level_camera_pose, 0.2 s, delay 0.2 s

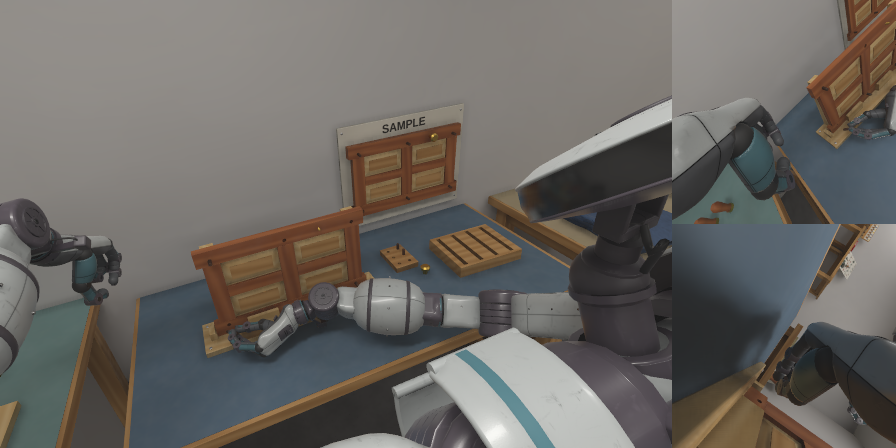R -327 747 744, -94 12 33, -31 16 -94, 0, tips 21 45 152, 34 61 154, 8 66 154. L -514 476 618, -1 100 1, 8 1 -100, 12, tips 24 -36 133, 26 -81 135, 9 -55 93. Base. Camera 1610, -4 50 87, 100 9 0
R418687436406512533469516406000t500500500i500500500m500500500 L371619404499600501508501400012t500500500i500500500m500500500 B500500500

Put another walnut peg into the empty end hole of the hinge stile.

R417687437412513545457516411000t500502499m500498499 L371619404499600501508501400011i499500500
